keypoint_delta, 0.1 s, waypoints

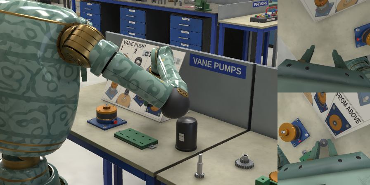R 44 566 1590, -19 92 34, 94 7 33, 26. L -234 528 1812, 0 100 0, 16 0 -99, 60. Base. Camera 659, 0 31 95, 100 0 0

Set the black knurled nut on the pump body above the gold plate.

R432492507518502505469497493 L501500500499500496497500504 B500500500
